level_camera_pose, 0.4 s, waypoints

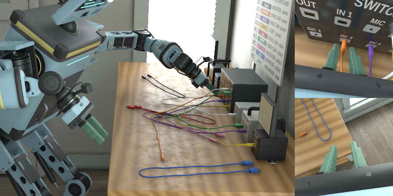R -113 526 1158, 70 71 -12, -18 0 -98, 30. L 339 624 1922, 77 64 0, 2 -2 -100, 22. Base. Camera 679, 1 33 94, 100 -4 0
R472631539570571488482500402030 L585656731577564500502498400022 B500500500

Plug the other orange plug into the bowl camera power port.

L571642719576565490489498401037
